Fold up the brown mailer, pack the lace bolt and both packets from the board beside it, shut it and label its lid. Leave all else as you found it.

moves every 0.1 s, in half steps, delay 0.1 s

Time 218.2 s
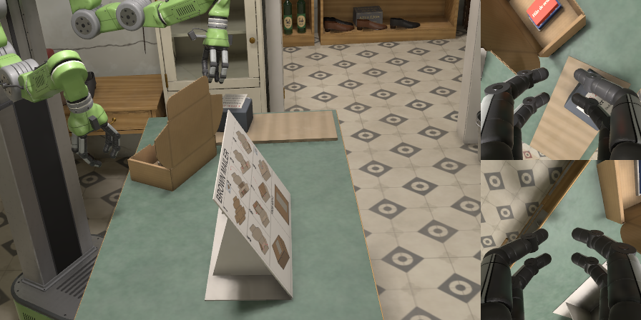C530 R401696609514598515582480553027t518478646i518521646m482521646r482480646e342660653 L467689707479591464458525587030t518523646i518477646m482478646r482523647e409645754

R543474541518548500500e508500502 L501468454481468542500e546492495
R541472539526542502500 L499466454481468544500e542498495
R541474531536538503500e510478492 L501464452481468544500e538508495
R540472527542534505500 L501466452481468542500
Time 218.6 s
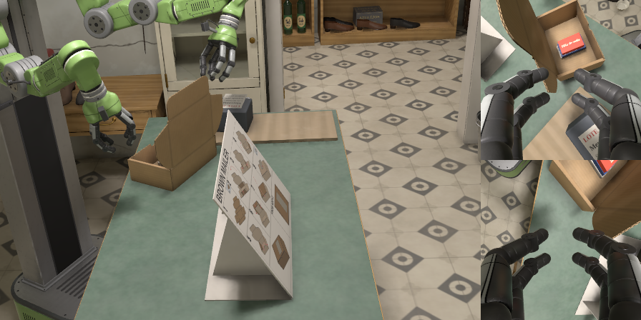C530 R411691618521595524595474518029t518477647i518523647m482523647r482478647e346656652 L467681696462575445431517571030t518523646i518477646m482478646r482523647e418644753

R540472525546530505500 L499472456483470540500e518520500
R542466523546530503500 L499472462485474534500e512520500
R540470523546530505500 L498480474488482524500
R538466521546530503500 L498488486492488512500
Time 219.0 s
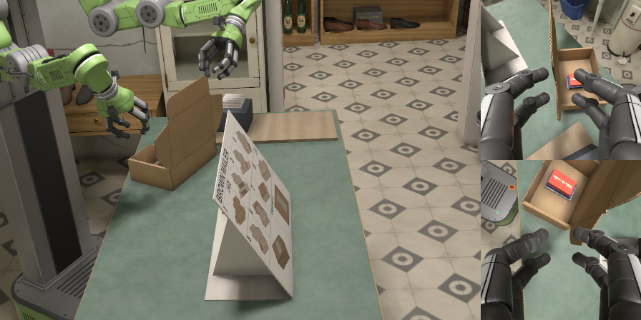C530 R422684624526583549597478487029t518477647i518523647m482523647r482477647e352645646 L467675686456556430416502554030t518523646i518477646m482478646r482523647e420647753

R538468521546532503500 L496496496496494506500
R538468521544530503500e514494480
R536472521540528503500e512514484 Le504500498
R532476519536526503500 L498500502
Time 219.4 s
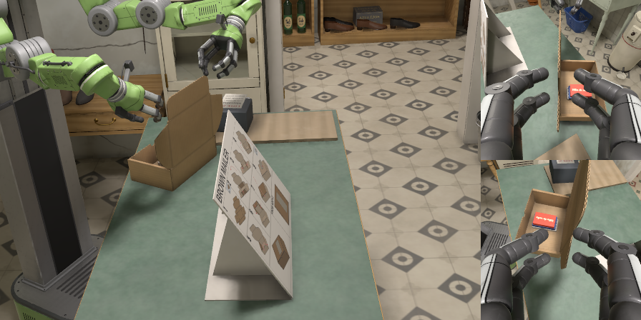C530 R431677629536564568591491460029t518477647i518523647m482523647r482477647e354644642 L467674685457553427414500551030t518523646i518477646m482478646r482523647e420647753

R520482514526518502500
R508488508514510500500
Re504522494
R498496502
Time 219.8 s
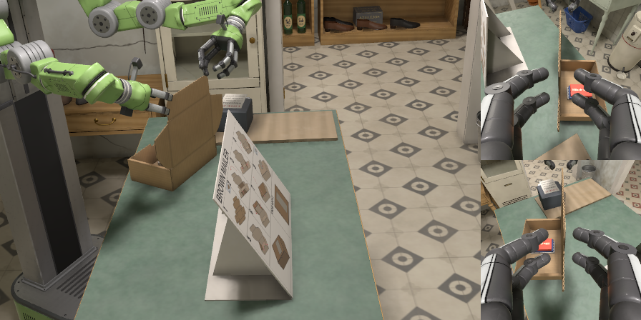C530 R435674631543553573586500449029t518477647i518523647m482523647r482477647e354645641 L467674685457553427414500551030t518523646i518477646m482478646r482523647e420647753

hold
R498500502
Re506510494
hold
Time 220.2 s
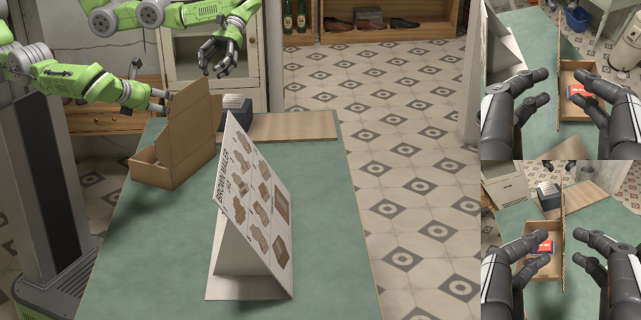C530 R435674631543553573586500449029t518477647i518523647m482523647r482477647e354646641 L467674685457553427414500551030t518523646i518477646m482478646r482523647e420647753

R504508512t500505500i500495500m500495500r500505500 L490506490t500496500i500504500m500505500r500495500
R517522532502498500500 L477522468
R521530542t500505500i500495500m500495500r500505500 L471530461500498498500i500504500r500495500
R517526534t500505500i500495500m500495500r500505500 L477524466t500496500i500504500m500505500r500495500
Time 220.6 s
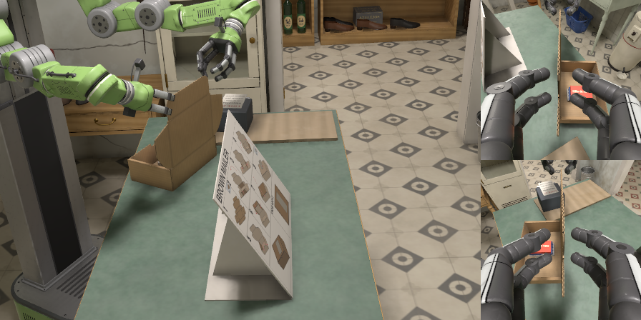C530 R438677636542553574587500450021t518482647i518519647m482519647r482481647e356649644 L464677681457553427414500551023t518520646i518480646m482481646r482519647e417651751

R510516524t500505500i500495500m500495500r500505500 L484514478i500504500m500505500r500495500
R506508516t500505500i500495500m500495500r500505500 L488508486500500500500t500496500i500504500m500505500r500495500
R502502510t500505500i500495500m500495500r500505500 L492504494t500496500i500504500m500505500r500495500
Rt500505500i500495500m500495500r500505500 Li500504500m500505500r500495500
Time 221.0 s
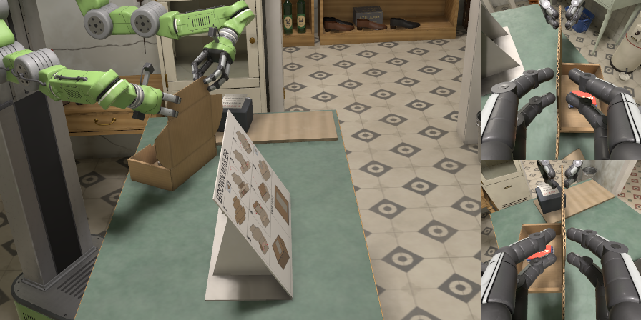C530 R441680640542553574587500450009t518488647i518513647m482514647r482487647e356651646 L462680676458553427413500550015t518515646i518485646m482487646r482514647e416653750

Rt500505500i500495500m500495500r500505500 Lt500496500i500504500m500505500r500495500
Rt500505500i500495500m500495500r500505500 Lt500496500i500504500m500505500r500495500
R498500502t500502500i500495500m500494500r500505500 Li500504500m500505500r500495500
Rt500505498i500493497m500493497r500507497 Lt500496501i500504501m500500499r500495500
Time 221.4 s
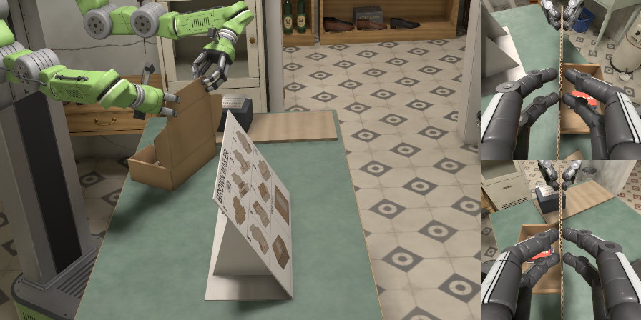C530 R441680640543553574587500450000t518493647i518509647m482509647r482492647e356652646 L462680676458553427413500550005t518510646i518489646m482491647r482508647e416653750

R492502506494500488500t500515492i500479489m500480489r500520489e488526508 L492502504494500488500i500504500m500500499r500500499e504498498
R480506512481500466500t500523486i500468479m500469479r500531479 L482506510481500466500t500496500i500503500r500500499
R470510517469500449500t500525484i500466476m500467477r500534476 L470510517469500449500t500496498i500508496m500509497r500490496
R464514521463500439500t500523485r500533477 L464510521463500439500t500487492i500522488m500522489r500475487
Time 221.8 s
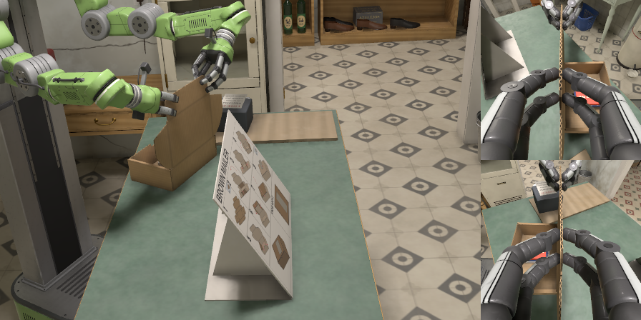C530 R439681641551551569585481451000t519495646i518508646m482506646r482494646e348662652 L460681677466552422415519549000t518507647i518491647m482491646r482509647e406660754

R464520519461500435500 L464514521461500433500t500479487i500534478m500533480r500465478
R468524517461500431500t500522487r500533478 L468520517459500431500t500478486i500536475m500534477r500463474
R474530512459500429500 L474526514459502429500m500533478r500463475
R478534510459500429500 L478530514459502429500t500480487
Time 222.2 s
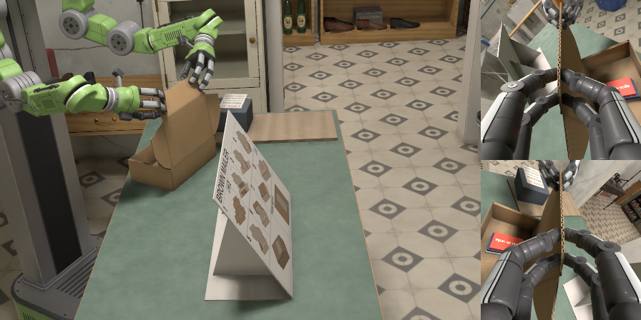C530 R432683645575537555562430463000t519496645i518508646m482506646r482494646e331678666 L453684681490538408438570536000t519505645i518492646m482494646r482506646e386676762

R478538510459500429500 L480534512459500429500
R482540508459500429500 L480536512459500429500t500480488r500464476
R486540506459500431500 L484538510459500429500
R490540504461502431500 L490540506459502433500
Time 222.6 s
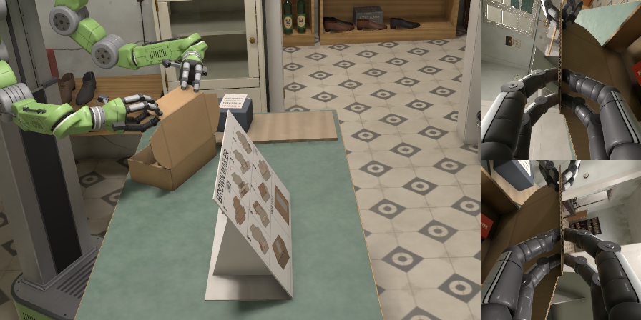C530 R428689648587509548515402491000t519495646i518508646m482507646r482495646e322689675 L449689683503510400485599509000t519505645i518492646m482493646r482505646e373687767

R496532500471502449500 L496532504469500449500
R500520498486502476500
Rr500530479 L502510502498500494500i500535476m500535477r500466477
L500508502500502500500
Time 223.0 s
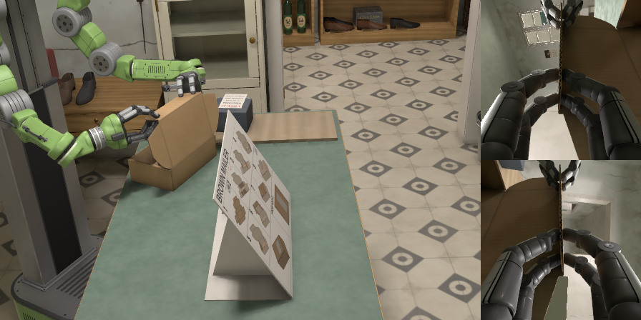C530 R428693648588490547484402509000t519495646i518508646m482508646r482496645e321692675 L449693683503491401516598491000t519505645i518492646m482492646r482504646e373690767

R500496498512500522500 L500496500512502522500e498500500
R506476496533500555500 L504476498533502557500
R512462492547500581500i500466477m500465477 L512462494547502581500
R520458488552500591500 L520456490552500591500m500536476
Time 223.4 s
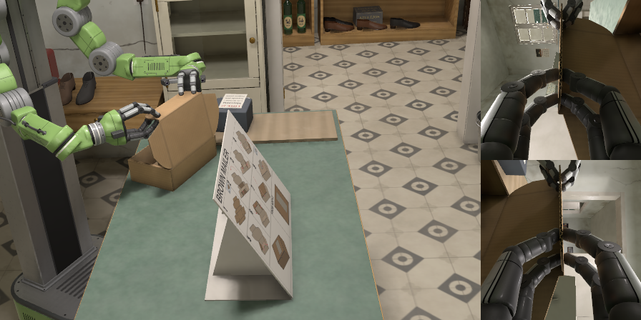C530 R428690648588506548511401493000t519495646i518507646m482508646r482496645e322687674 L449690683503507400489599506000t518505645i518492646m482492646r482504646e375687766

R522462486545502579500 L522460490545500579500
R512478490523502544500 L514476494525500542500
R502492496506500514500
hold
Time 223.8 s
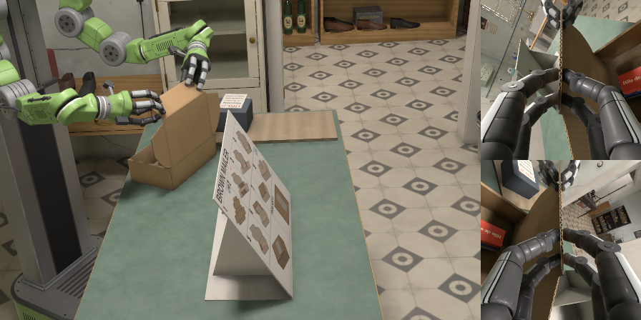C530 R432685645579532552552420470000t519495646i518507646m482508646r482495646e330680667 L453685681495532406448580530000t519505645i518493646m482493646r482505647e384680763

hold
R494498502
hold
Rt500514492i500478488m500478488r500520489 Lt500487493i500523487m500523487r500478487
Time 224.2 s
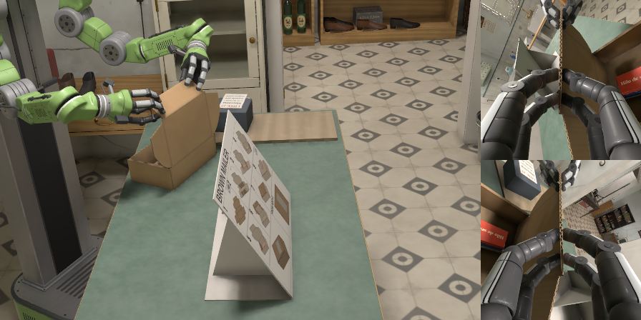C530 R432684646579532553552420470000t519495646i518507646m482508646r482495645e329680667 L452684681495532406448580530000t519505645i518493646m482493646r482505647e384680763

Rt500502499i500496499m500496499r500504499 Lt500498499i500504498m500504498r500496498
Rt500499500i500501500m500501500r500499500 Lt500501500i500499500m500499500r500501500
Rt500499500i500501500m500501500 Lt500501500i500499500m500498500
Rt500498499i500501499m500501499r500499499 Lt500501500i500499500m500498500r500500499
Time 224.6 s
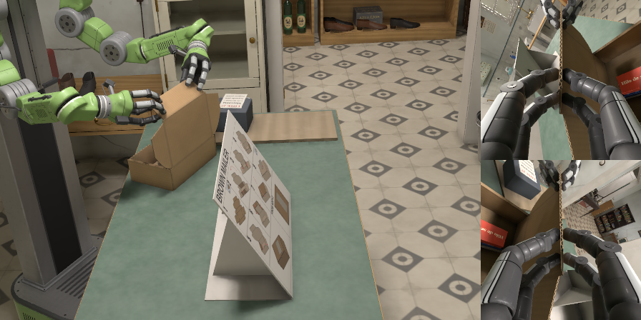C530 R432684646579532552552420470001t519493646i518510647m482510647r482493646e329680667 L453685681494532405448580530001t519507646i518491647m482491646r482508647e384680763

Ri500501499m500502499r500498499 Lt500502499i500498499m500498499r500501499
Rt500492500i500507500m500507500r500492500 Lt500508499i500493499m500493500r500509499
Rt500487501i500514500m500513500r500486500 Lt500513500i500488500m500488500r500516499
Ri500511500m500510501r500488501 Lt500511501m500490501r500513500
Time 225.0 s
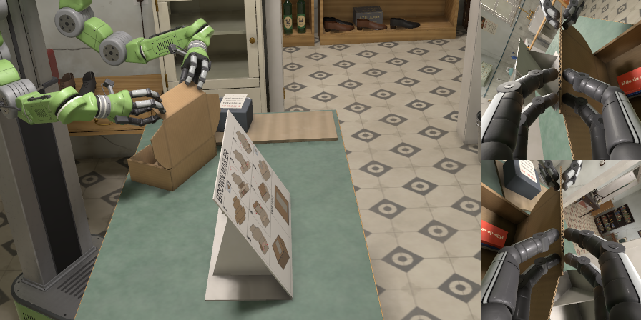C530 R432684646579532552552420470011t519487646i518514646m482514646r482488646e329680667 L453684681494532405448580530010t519513645i518486646m482487646r482513646e384680763

Lr500507500
Rt500497500i500501500
hold
R496496498502500502500 L498496504502500502500
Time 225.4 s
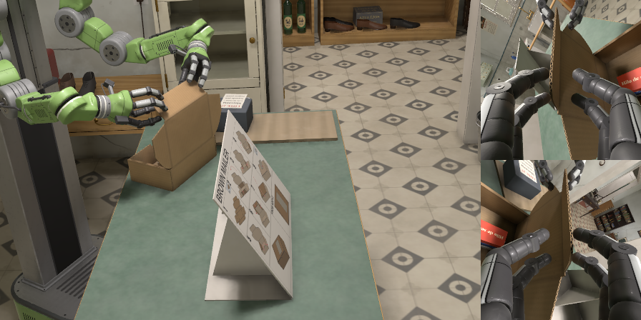C530 R432684646579532552552420470029t519478646i518523646m482522647r482479646e329680667 L453684681494532405448580530027t519522646i518478647m482479647r482522646e384680763

R492492490504500506500 L502492512504500508500
R478484478504500508500 L507484530504500510500
R455476467502500506500 L507476556
R449476463494494498500 L507476564500508494500
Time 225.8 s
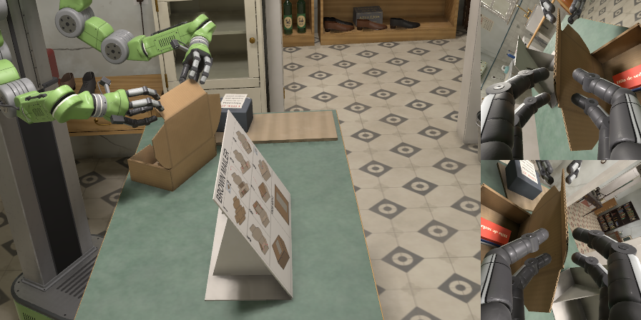C530 R427681641578534553555423468029t519478646i518522646m482522647r482479646e329678665 L454682688493534406444577532028t519522646i518478647m482479647r482522646e385678764

R469486471478476484500 L511486542497524472500
R494498476464460475500 L518498518497538454500
R506504476459456471500 L524502508497544450500
R508502476459456471500 L524502506495544450500
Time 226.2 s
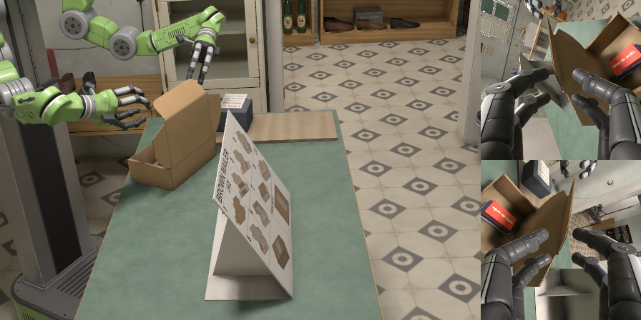C530 R423680635569535563546411499029t519478646i518522646m482522647r482479646e334675656 L457680694480535409477589540028t519522646i518478647m482479647r482522646e396675764

R504500478457456471500 L520502508495544448500
R500500482457458469500 L516500510497542448500
R498500484457458469500 L514498510497542450500
R500500486457458471500 L514500508495544450500
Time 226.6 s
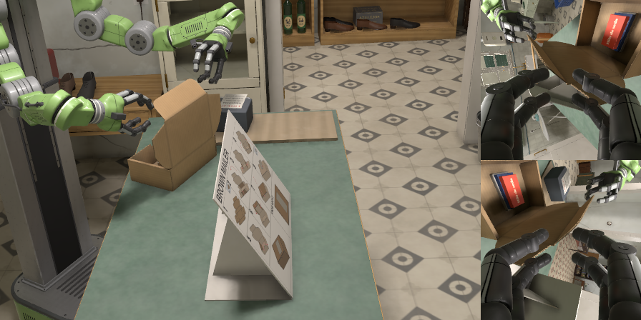C530 R424681631556542572518410539029t519478646i518522646m482522647r482479646e342669646 L462681696466543416525590536028t519522646i518478647m482479647r482522646e408670762

R504502486458458473500 L514504504495544448500
R508504486458458473500 L516506502497542448500
R508504486457456471500 L514504500497542450500
R506506490457456471500 L512504500497542450500
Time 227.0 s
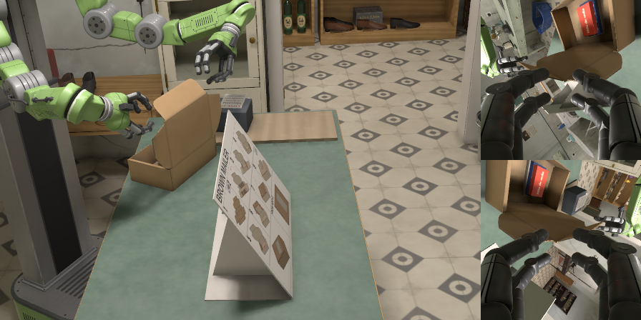C530 R425683627543554573482427565029t519478646i518522646m482522647r482479646e349663640 L465683696458554427566573517028t519522646i518478647m482479647r482522646e417664758

R506506492457458471500e528470493 L510506500495542448500
R506506494457458471500e522468500 L508506498495542448500e516480482
R506508496457458471500e518474504 L508508498497542448500e508478482
R506510496457458471500e516486508 L506510496497542448500e504484482
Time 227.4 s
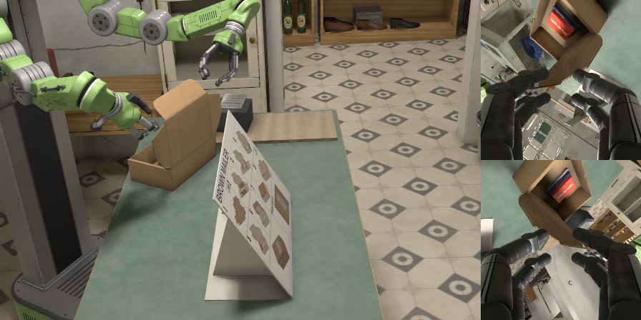C530 R427685625533568566445457572029t519478646i518522646m482522647r482479646e354657640 L468685696460568438590542489028t519522646i518478647m482479647r482522646e420660754

R508510496457458471500e514494510 L506510496495542450500e498492484
R508508496459458471500e510502512 L506510496495542450500e498500486
R508508498464462473500e506512512 L506508496497538454500e496506486
R504506500470468479500 L504506496497532462500e494508490
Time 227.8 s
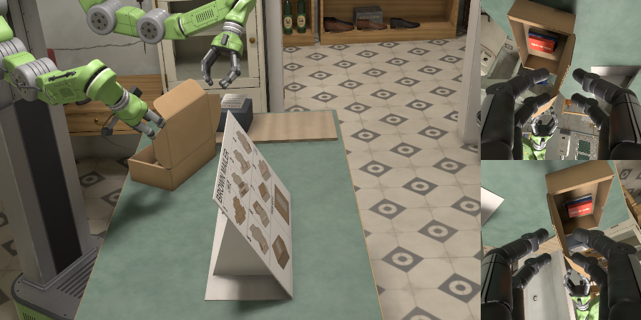C530 R429688624531579553419492558029t519478646i518522646m482522647r482479646e356657642 L470688695469579447591508459028t519522646i518478647m482479647r482522646e419660751

R500504500480480486500 L502502498498520476500
R500500502490490492500 L500500500498510486500
hold
hold
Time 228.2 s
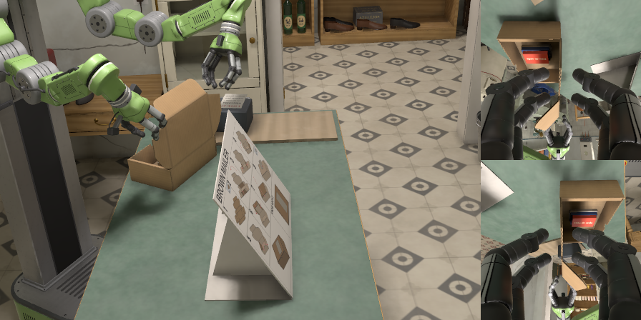C530 R430689623531582549413503550029t519478646i518522646m482522647r482479646e356660644 L471689694474582449586496450028t519522646i518478647m482479647r482522646e418661751

hold
R500518512498502498500t500504500i500496500m500495500r500504500 L488520490t500496500i500504500m500504500r500497500
R504536522496502496500m500494500r500505500 L480538478500500498500i500505500m500505500r500496500
R506538522t500504500i500496500m500494500r500505500 L482536478t500496500i500505500m500505500
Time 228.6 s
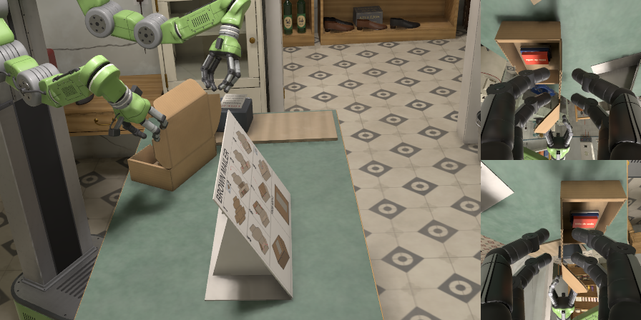C530 R430693626532582547414505551023t519481646i518520646m482519647r482481647e355664646 L469693692474582449586496450022t519519646i518481647m482481647r482520646e416665750

R506524516498500498500t500504500i500496500m500494499r500505500 L490524484t500496500i500505500m500505500r500496500
R504514512t500504500i500496500m500494499r500505500 L494514492t500496500i500505500m500505500r500496500
R502508508t500504500i500496500m500495500r500505500 L494506496t500496500i500505500m500505500r500496500
Rt500504500i500496500m500496500r500505500 L496502500t500496500i500505500m500505500r500496500
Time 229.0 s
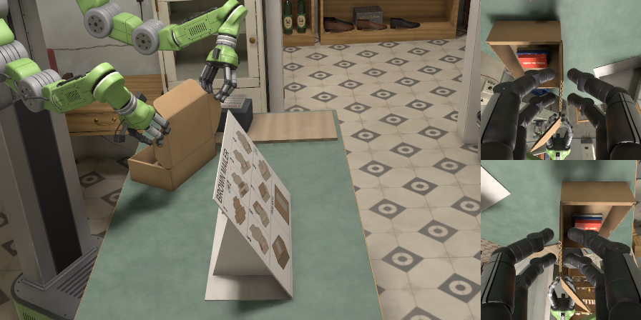C530 R432697628533582547414506551014t519486646i518515646m482512646r482487647e355667648 L468697689475582449586495450011t519514646i518486647m482487647r482516646e415667749

Rt500504500i500496500m500496500r500505500 Lt500496500i500505500m500505500r500496500
Rt500504500i500496500m500495500r500505500 Lt500496500i500505500m500505500r500496500
R494498502502506500500t500504500i500496500m500495500r500505500 L496498502498496500500t500496500i500505500m500505500r500496500
R488500508502530498500t500504500i500496500m500495500r500501500 L486500506498472500500t500496501i500505500m500505500r500496501
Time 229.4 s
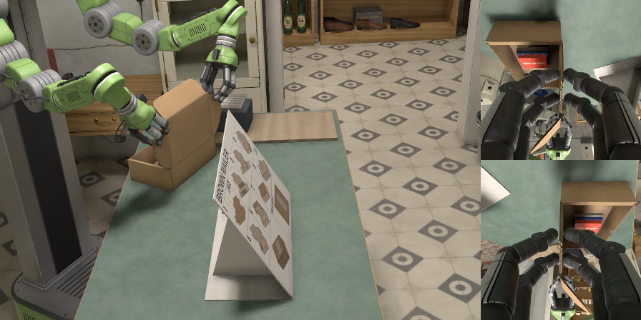C530 R432697628534582546415505552004t519491646i518511646m482508647r482491647e355668648 L468697689475582448587495451001t519509646i518492647m482492647r482511646e414668749

R480502516502554496500t500504500i500496500m500500499r500500499 L476502510498444500500t500501500i500502499m500501499r500496500
R474502524502570496500t500499500i500496500 L466502511496428500500i500500499m500500499r500495500
R475502528504576494500t500501499i500499500m500497499r500503499 L462502507494424500500t500493497i500507497m500508496r500494497
R479504532504580492500t500512495i500487494m500482493r500516494 L462504503492420498500t500481492i500520490m500523489r500482491
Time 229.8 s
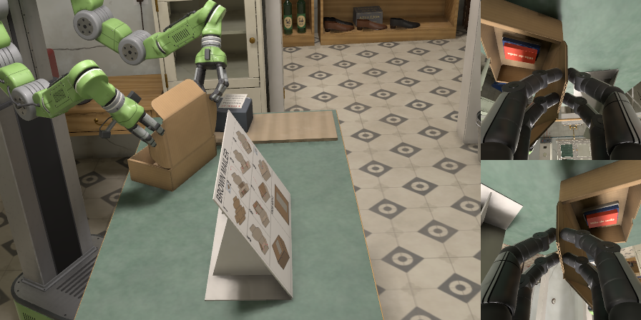C530 R428697631554580526449507586003t519488648i518507646m482510647r482492646e341680660 L463697691503580441600494497001t518512647i518495646m482491647r482507647e396680755

R485506534504584492500t500523488i500476485m500470484r500528485 L462506497490418498500t500472486i500530481m500535479r500472482
R491508536504584490500t500528483i500469478m500463475r500534476 L464506491488416498500t500471483i500533477m500537475r500468478
R493508538504582486500t500526485 L466508489486418496500t500472484m500536476
R495508536504574484500m500464476 L468508487486424496500t500473484i500532478
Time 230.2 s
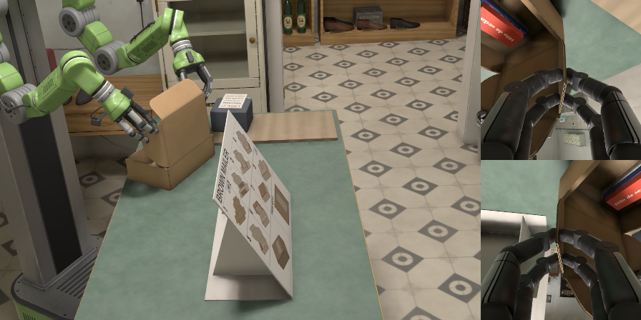C530 R425698638565575490509506599000t519492646i518504645m482507646r482494646e326689677 L456698690540576448583494556000t519509647i518497645m482494646r482507646e375688761

R499508532506568484500r500533477 L472506487484432496500
R503508530506564484500 L476508484484436496500
R503510528504560482500 L476510484482440492500
R488520526495536472500 L472518499478464480500
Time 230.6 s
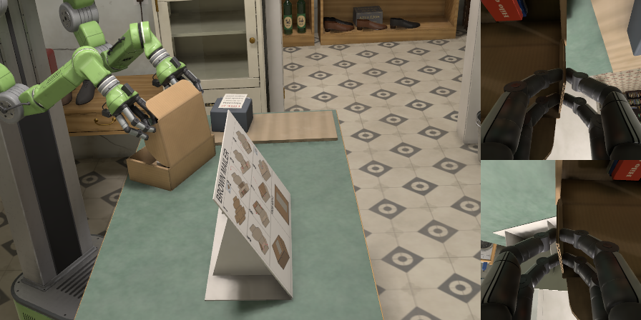C530 R425699643561568460554500584000t519492646i518504645m482507646r482494646e319691683 L451700688564569466547500588000t519509647i518496645m482494646r482507646e368690763

R472530524483510462500 L466530515475490466500
R460538523475500458500 L460538523475500458500
R462544521473500456500 L462542523475500456500
R470544517475500458500 L470542519475500458500
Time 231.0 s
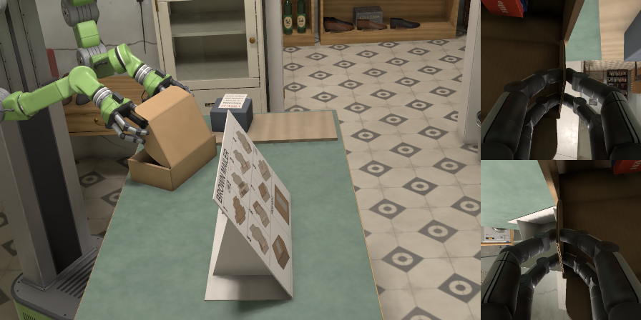C530 R418706647575541448558496581000t519492646i518504645m482507647r482495646e296694686 L444706692581542460542504590000t519509647i518496645m482494647r482506646e356694782

R474546514477498462500 L476544514477502460500
R478546512479498464500 L480546512477502462500
R484546510479500466500 L482544510479502466500
R488538508483498472500 L486536506483502472500
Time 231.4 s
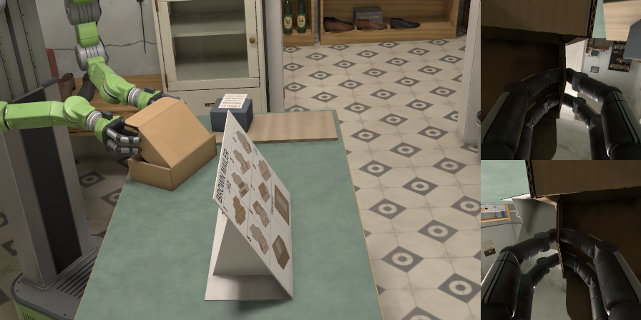C530 R414714649582511444557494582000t519492646i518504645m482507647r482495646e286695685 L440714694588512455545506589000t519509647i518496645m482494647r482506646e353695792

R494528508490498480500 L492526502488500480500
R498518506496498488500 L494516500492500490500
Li500533477r500468479
R500502502500500500500
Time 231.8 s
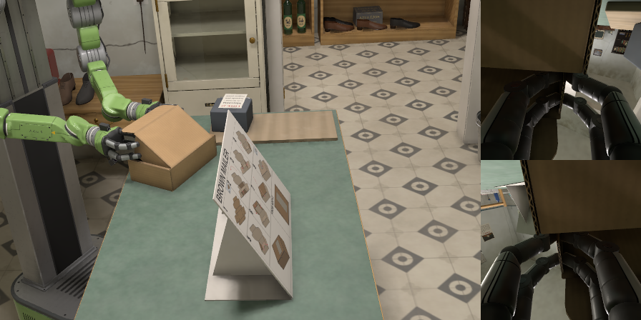C530 R413717650584499445555493583000t519492646i518504645m482506646r482494646e287696685 L439717695589501454545507589000t519509647i518496645m482494646r482507646e354696791

hold
Lt500474485i500532478m500533478r500469480
Rt500525485i500470480 Lt500487494i500517491m500517491r500484492
Lt500501500i500501500m500501500r500499500
Li500499500m500499500r500501500
Lt500501500i500498500m500499500r500501500
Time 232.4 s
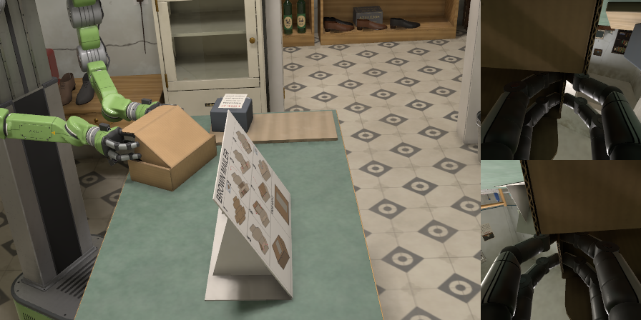C530 R413717650583499445555493583000t519492646i518504645m482506646r482494646e287696685 L439717695589501454545507589000t519511647i518495646m482493647r482509647e354696791

Lt500501499i500498499m500498499r500501499
Lt500502499i500497499m500497499r500502499
Lt500508499i500489501m500489500r500509500
Lt500513499i500484501m500485500r500515500
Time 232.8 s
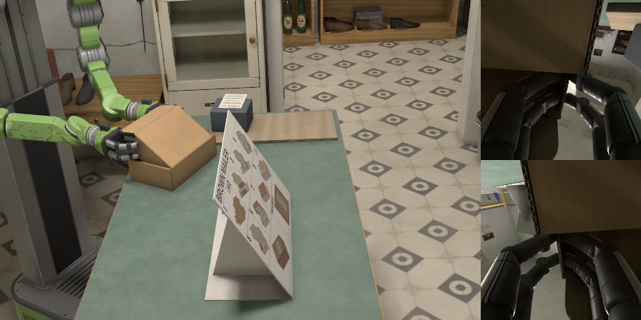C530 R413717650583499445555493583000t519492646i518504645m482507646r482494646e287696685 L439717694589501454546507589009t518516647i518491645m482489646r482513646e354696791

Li500487501r500511500
Lt500503500r500505500
hold
Li500498500
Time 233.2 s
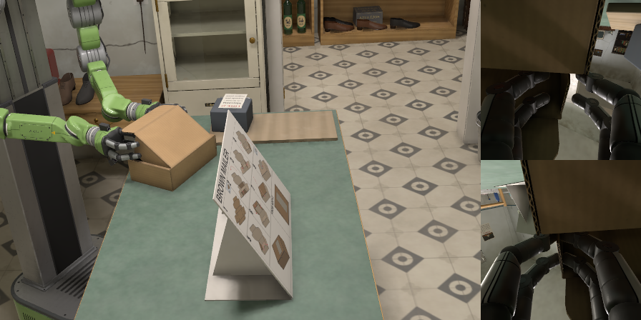C530 R413717650583499445555493583000t519492646i518504645m482507647r482494646e287696685 L439717694589501454546507589030t518524646i518478646m482477646r482523646e354696791

L478498512
L445498529
R500502500 L421500539490494512500
L411504540475486532500
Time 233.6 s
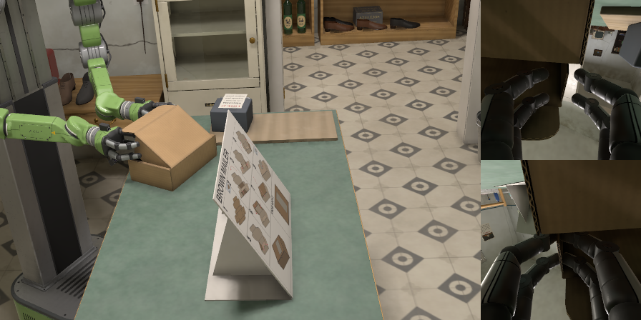C530 R413717650583499445555493583000t519492646i518504645m482507647r482494646e287696685 L428717700590503456544511589030t518523646i518477646m482477646r482523646e356694800

L418496527469478545500
L430480513469474549500
L442462497471472551500
L454448485471470553500
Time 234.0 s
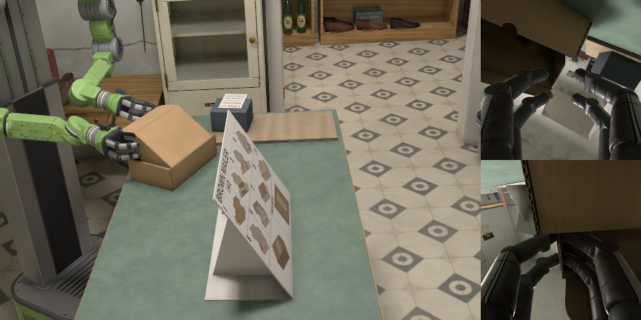C530 R413717651583499445555493583000t519492646i518504645m482507647r482494646e287696685 L413713704591526468518543588030t518523646i518477646m482477646r482523646e368693800

L464440475473468552500
L467436471473468550500e480522404
L479438458471470551500e476518392
L495442444469472553500e476506380
